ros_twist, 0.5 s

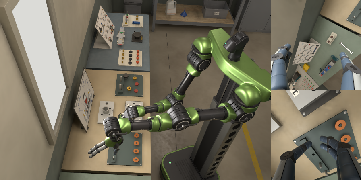R 601 -220 941, 0 2 -100, -67 74 2, 21, tips 0 -19 145, 12 18 147, -12 18 146. L 846 160 1351, 49 -4 -87, -87 -1 -49, 126, tips 0 75 145, 12 -74 147, -12 -74 147. Base. Camera 972 828 2561, -27 -63 -73, -93 35 4

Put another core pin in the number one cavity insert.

right_twist: {linear: {x: 0.152, y: 0.154, z: -0.016}, angular: {x: -0.05, y: -0.01, z: 0.00}}
right_gripper: {position: 0.021}
right_thumb: {thumb_x: 0.000, thumb_y: 0.000, thumb_z: 0.000}
right_index: {index_x: 0.000, index_y: 0.000, index_z: 0.000}
right_middle: {middle_x: 0.000, middle_y: 0.000, middle_z: 0.000}
left_twist: {linear: {x: 0.001, y: 0.000, z: 0.000}, angular: {x: 0.00, y: 0.00, z: 0.00}}
left_gripper: {position: 0.126}
left_thumb: {thumb_x: 0.000, thumb_y: 0.000, thumb_z: 0.000}
left_index: {index_x: 0.000, index_y: 0.000, index_z: 0.000}
left_middle: {middle_x: 0.000, middle_y: 0.000, middle_z: 0.000}
cmd_vel: {linear: {x: 0.000, y: 0.000}, angular: {z: 0.000}}
